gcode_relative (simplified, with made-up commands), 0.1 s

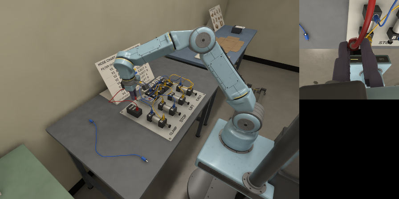R 563 208 219, -11 -7 -99, 29 -96 4, 14. Base. Camera 111 682 747, 46 -61 -64, -81 -59 -1

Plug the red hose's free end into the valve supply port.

G91 G1 X4.6 Y-25.4 Z-1.1 A1.7 B-3.6 C4.2 S0.0
